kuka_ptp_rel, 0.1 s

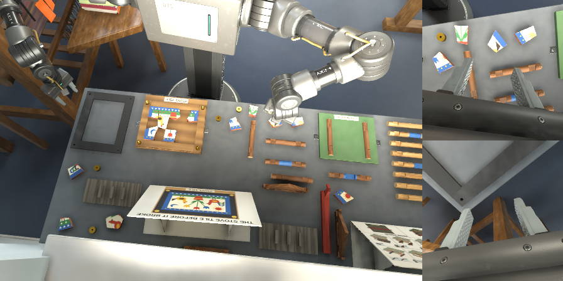R joints 116 71 -130 120 -73 -1 -115, 385 -473 122, 0 0 -100, 94 -34 0, 64. L joints 124 53 -130 131 -79 27 143, 319 386 203, -37 6 -93, 26 97 -4, 60. Torso joints 686. Base. Camera 840 232 1179, -34 -7 -94, -21 98 1

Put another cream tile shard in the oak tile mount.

R: PTP_REL {A1 0.02, A2 -0.02, A3 0.01, A4 0.03, A5 -0.02, A6 0.00, A7 0.05}
L: PTP_REL {A1 -0.43, A2 0.65, A3 -0.24, A4 0.31, A5 0.08, A6 -1.34, A7 -3.24}
L: GRIP(73.0)
